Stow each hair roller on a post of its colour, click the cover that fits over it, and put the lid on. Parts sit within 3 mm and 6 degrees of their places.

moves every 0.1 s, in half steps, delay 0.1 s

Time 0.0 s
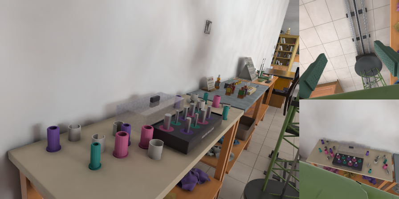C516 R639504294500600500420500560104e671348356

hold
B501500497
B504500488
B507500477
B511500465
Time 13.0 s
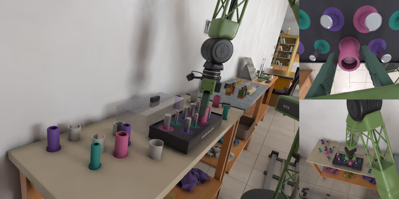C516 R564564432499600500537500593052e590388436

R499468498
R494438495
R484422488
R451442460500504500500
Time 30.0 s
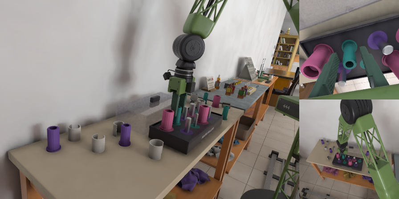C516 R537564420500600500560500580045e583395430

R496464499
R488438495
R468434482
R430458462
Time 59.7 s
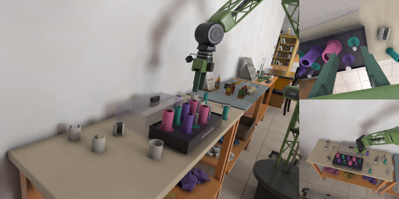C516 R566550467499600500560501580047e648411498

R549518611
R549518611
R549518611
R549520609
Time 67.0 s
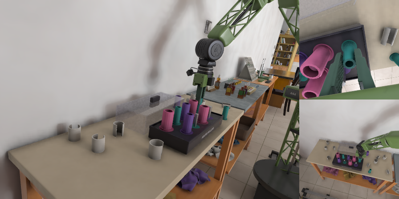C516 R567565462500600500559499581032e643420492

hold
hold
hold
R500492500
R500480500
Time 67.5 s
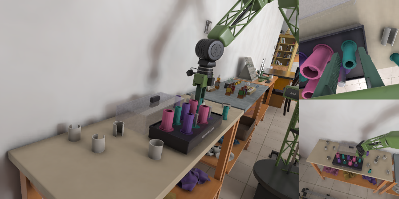C516 R567564462500600500559500581038e643420492

R504458501
R511436503
R537436514
R579464529
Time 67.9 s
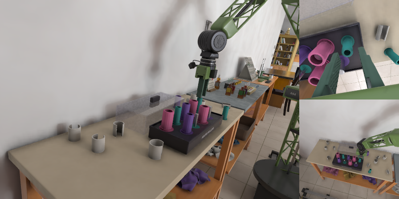C516 R571553463500600500559500581038e649411495

R608494539
R614510541
R606524540500502500500
R589536534
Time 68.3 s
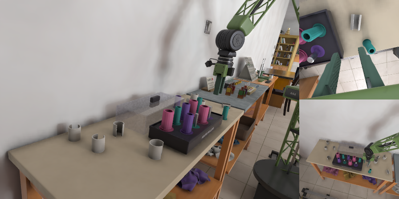C516 R594554471499600500559500580038e659399498

R568542524
R544546516
R524540510
R509530503
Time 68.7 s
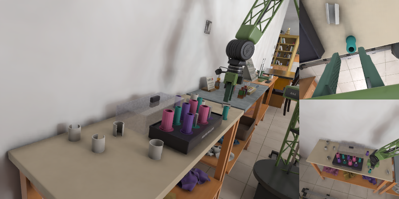C516 R605563475500600500560500580038e659400497

R502516499
R500506500
hold
hold
hold
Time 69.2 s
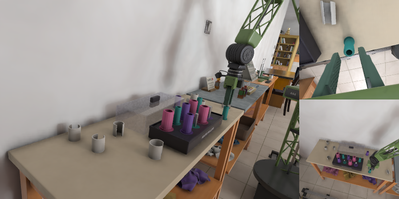C516 R605566475500600500560500580038e657401497

R500512500
R500524500
R500536500499500498500
R500538500
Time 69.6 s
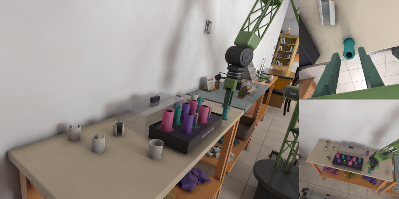C516 R606570475500600500560500580038e655404496

R500530500
R502518499
R500508500
hold
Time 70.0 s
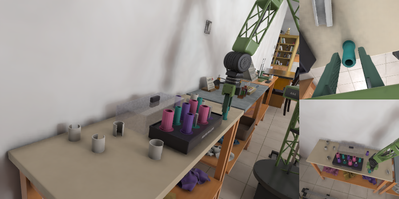C516 R606575475501600500560500580038e652408495

hold
hold
R500500500500500500482
hold
hold
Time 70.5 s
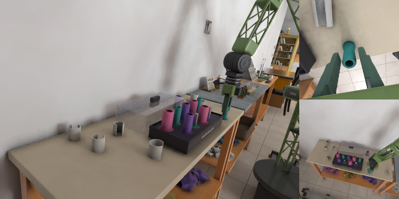C516 R606575475501600500560500580028e652408495

hold
R500498500500500500494
R500486500
R500470500
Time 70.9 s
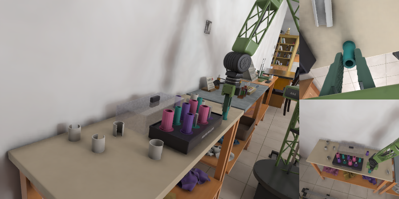C516 R606574475501600500560500580023e653407495

R500442500
R497416497
R485398484
R468398463
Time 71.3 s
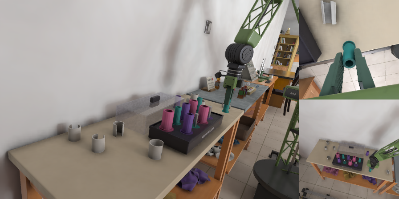C516 R605560474500600500560500580023e662396498

R446420439
R430444419
R418472407
R418488405
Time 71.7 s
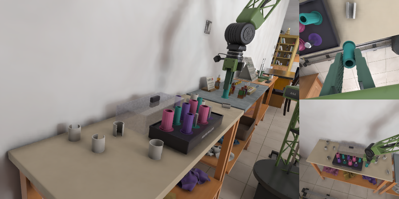C516 R592543460501600500560499580023e663398492

R415494404
R415496404
R417498404
R418502405
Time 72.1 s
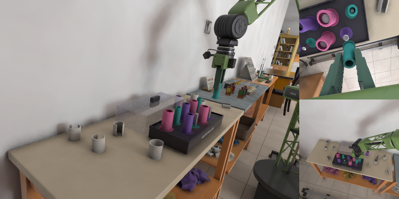C516 R573542439501600500560499580023e654412481

R425508416
R437516427
R452524443
R465530460
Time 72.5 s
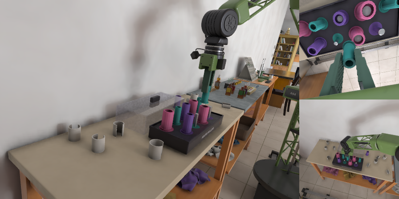C516 R558543422501600500560499580023e646429472

R479528479
R491520492
R499512498
R500504500
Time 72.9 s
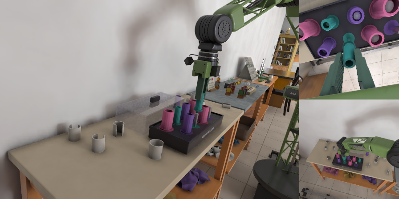C516 R554549418501600500560500580023e644434470

hold
hold
R498508501
R498514501
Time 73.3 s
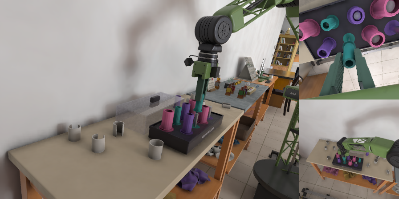C516 R554549418501600500560500580023e644435470

R498520501
R500524500
R500538500
R500548500
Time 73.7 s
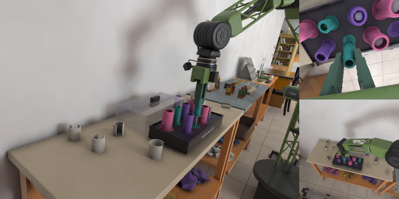C516 R554555418501600500560500580023e642438469

R500546500
R500538500
R500524500
R500514500
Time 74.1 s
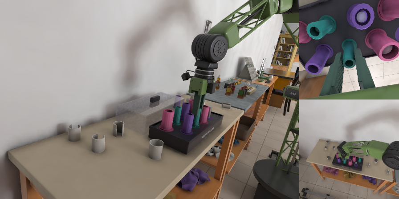C516 R554564418501600500560500580023e640442468

R500506500
hold
hold
R500502500500500500522
hold
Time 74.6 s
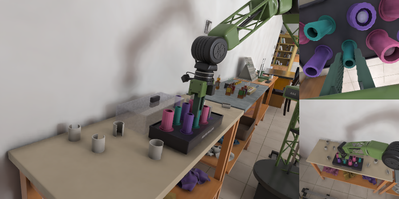C516 R554564418501600500560500580024e640442468

hold
hold
hold
hold
R500492500
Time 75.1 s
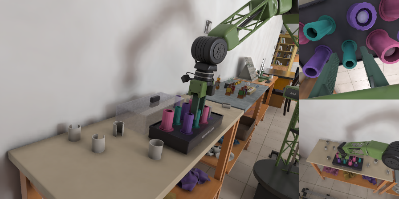C516 R554565418501600500560500580045e640443468

R500480500
R499458504
R499434511
R497432540
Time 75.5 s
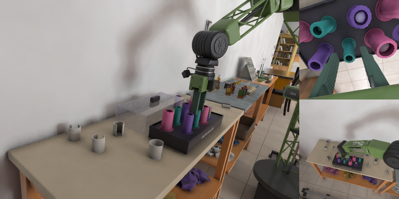C516 R554556419500600500560500580045e642437470

R493458583
R490482615
R493494623
R493500623
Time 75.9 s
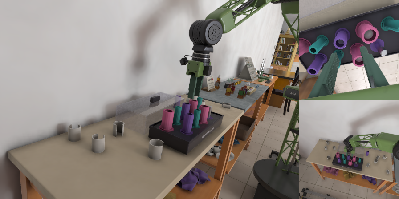C516 R553550441500600500560500580045e642426484

R491506624
R491504626500500500500
R491504626
R491508624
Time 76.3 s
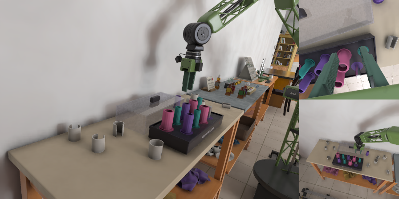C516 R551551469500600499560501580045e640420500

R492514621
R493524609
R494534592
R495544568
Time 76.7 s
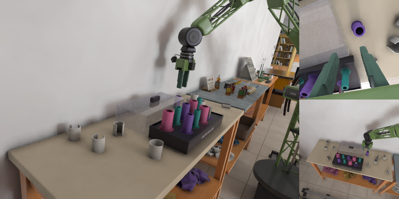C516 R550556493500600499560501580045e637419514

R496548543
R497542520
R500530508
R501516504
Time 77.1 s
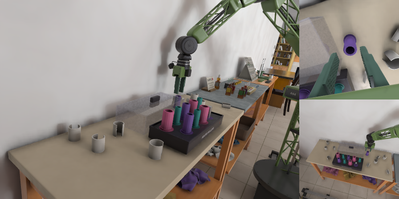C516 R549565499500600499559500580045e633424516

hold
hold
hold
R500512500
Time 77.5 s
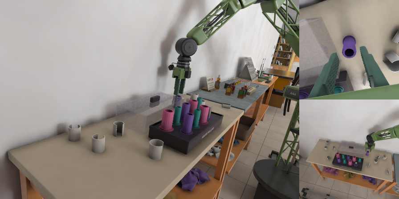C516 R549565499500600500560500580045e633424516

R502524499
R500536500
R500536500
R500530500
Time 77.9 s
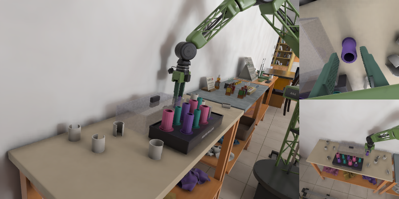C516 R549572499500600500560500580045e630428516

R500518500
R500508500
hold
hold
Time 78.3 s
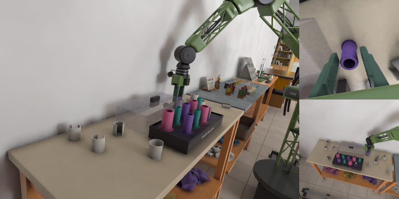C516 R549575499500600500560500580045e629430516

R500500500500500500481
hold
hold
hold
hold
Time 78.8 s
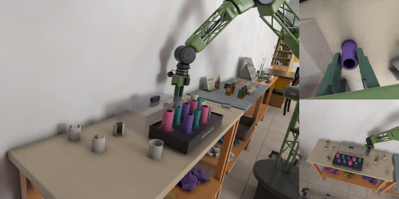C516 R549575499500600500560500580030e629430516

hold
R500498500500500500494
R500486500
R500470500
R500444500
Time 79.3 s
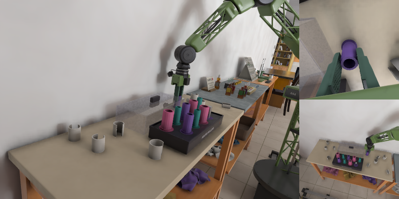C516 R549573499500600500560500580030e630428516

R501422496
R509402481
R520398461
R533416434
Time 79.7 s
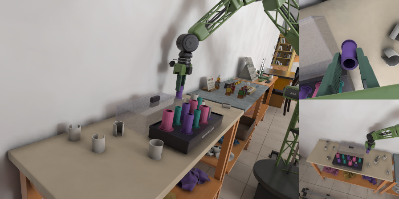C516 R551555496500600499560500580030e639416515

R545442412
R549470398
R551484391
R553496390
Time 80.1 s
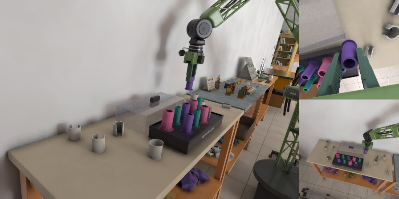C516 R560543476500600500560500580030e648409503

R552498395
R545502405
R538510418
R529518437
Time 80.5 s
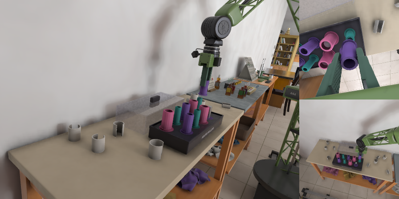C516 R571544454500600500560500580030e653408490

R522520454
R513520473
R505518490
hold
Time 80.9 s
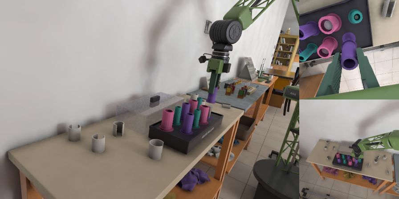C516 R575548445500600500560500580030e654410485

R500504500
hold
hold
R500508500
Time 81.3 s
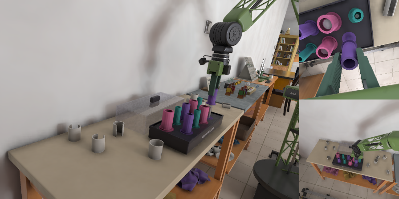C516 R575549445500600500560500580030e653411485

R498514501
R498520501
R500524500501500502500
R500536500
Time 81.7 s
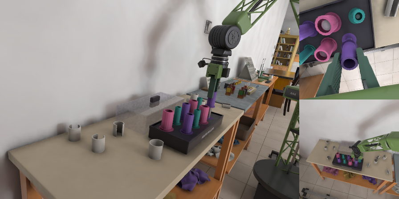C516 R574553445500600500560500580030e652413484

R500546500
R498546501
R500538500
R500526500
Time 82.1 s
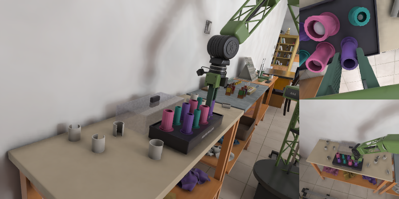C516 R574562445500600500560500580030e649418483

R500516500
hold
R500502500
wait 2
R500502500500500500529
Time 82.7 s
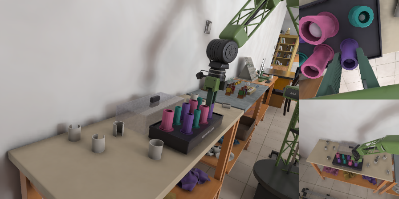C516 R574564445500600500560500580030e648419482

hold
hold
hold
hold
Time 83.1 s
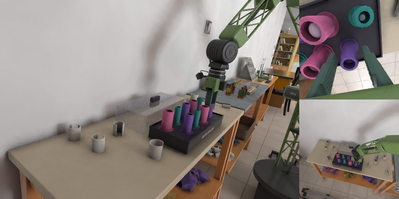C516 R574565445500600500560500580059e648419482

hold
R500492500
R500480500
R501460502
R502434506
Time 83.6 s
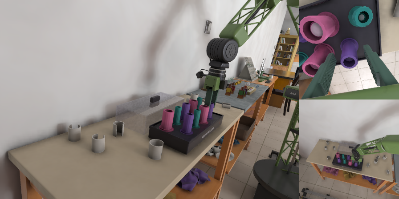C516 R574562446500600500560500580059e649417483

R504434534500492500500
R511460580500480500500
R513490613500468500500
R517502622502460499500
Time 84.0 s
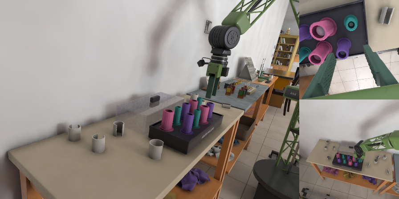C516 R576551457499600500551501586059e653407494

R517510620502456499500
R517516620499454498500
R517518620499454498500
R516524618502454499500
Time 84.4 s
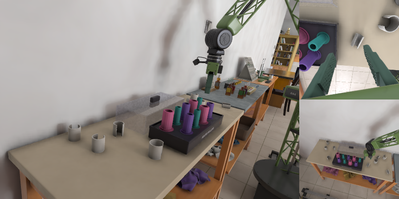C516 R580553484500600499519501598059e652402509

R514536604502458499500
R511546586502464499500
R507550560500474500500
R504550536500486500500
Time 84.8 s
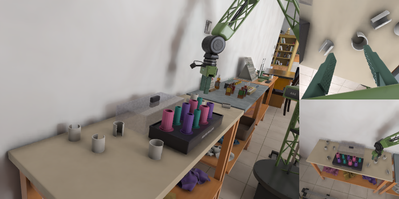C516 R583562505500600500489500599059e647404520

R504542520502494499500
R502528508
R500516500
hold
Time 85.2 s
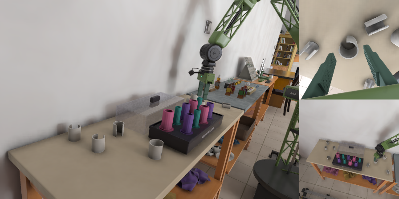C516 R584570509500600500485500599059e644408520

hold
R500498500
hold
R500506500
